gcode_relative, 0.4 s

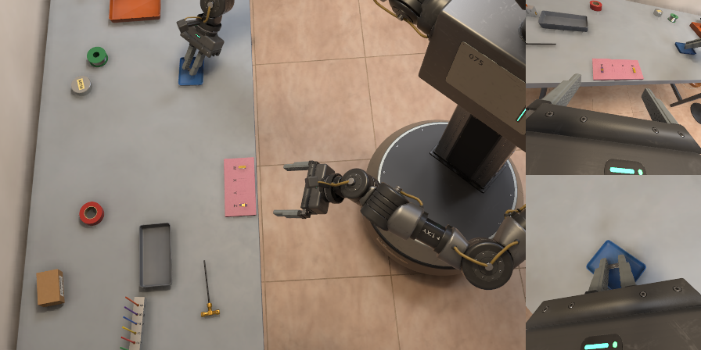R 436 -697 25, 67 1 -74, 0 -100 0, 19. L 549 -240 95, 43 -73 -53, -87 -50 0, 109. Camera 901 130 1521, -23 -29 -93, -68 73 -6

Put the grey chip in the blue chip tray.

T1 G91 G1 X0.1 Y-0.1 Z-1.3 A0.0 B-0.2 C0.0 S32.7
T2 G91 G1 X0.0 Y0.0 Z0.0 A0.0 B0.0 C0.0 S109.5
